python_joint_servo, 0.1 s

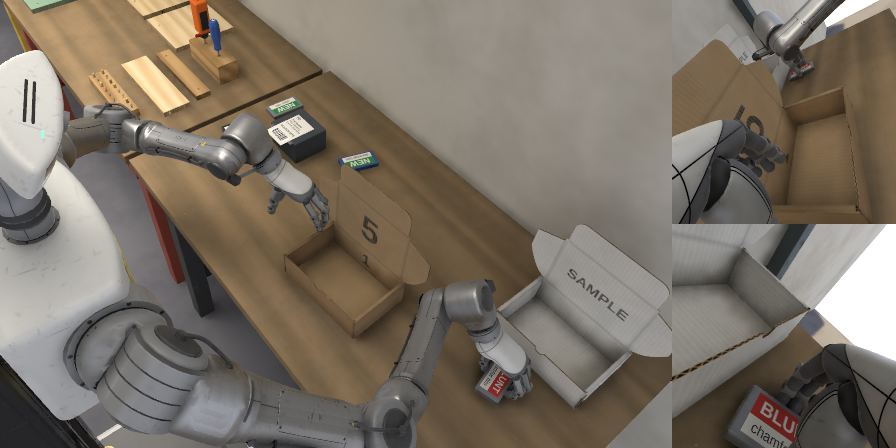R joints 37 32 -42 68 11 -92 108, 697 -406 17, 0 -2 -100, 24 -97 2, 51, tips 13 16 134, 25 83 136, 7 83 135, -11 83 132. L joints 32 47 -46 127 48 -67 15, 534 116 152, 0 -1 -100, -57 82 -1, 104, tips 9 10 133, 25 -112 135, 7 -112 135, -11 -113 132. Torso joints 795. Base. Camera 61 -603 1176, 41 49 -77, 79 -61 3
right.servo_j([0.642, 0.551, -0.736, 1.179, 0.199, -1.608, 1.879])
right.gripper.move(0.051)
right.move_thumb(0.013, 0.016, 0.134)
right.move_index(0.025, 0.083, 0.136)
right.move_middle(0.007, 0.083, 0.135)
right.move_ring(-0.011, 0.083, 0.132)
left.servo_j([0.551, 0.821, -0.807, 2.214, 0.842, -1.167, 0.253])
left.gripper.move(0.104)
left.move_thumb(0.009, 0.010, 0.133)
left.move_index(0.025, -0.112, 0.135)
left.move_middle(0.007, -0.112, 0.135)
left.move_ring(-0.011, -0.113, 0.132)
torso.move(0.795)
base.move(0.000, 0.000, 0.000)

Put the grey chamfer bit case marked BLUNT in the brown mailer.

right.servo_j([0.649, 0.582, -0.730, 1.254, 0.221, -1.669, 1.875])
right.gripper.move(0.036)
right.move_thumb(0.015, 0.039, 0.130)
right.move_index(0.024, 0.070, 0.134)
right.move_middle(0.007, 0.075, 0.133)
right.move_ring(-0.011, 0.079, 0.131)
left.servo_j([0.552, 0.822, -0.806, 2.216, 0.842, -1.168, 0.255])
left.move_thumb(0.009, 0.009, 0.133)
left.move_index(0.025, -0.113, 0.135)
left.move_ring(-0.011, -0.113, 0.131)
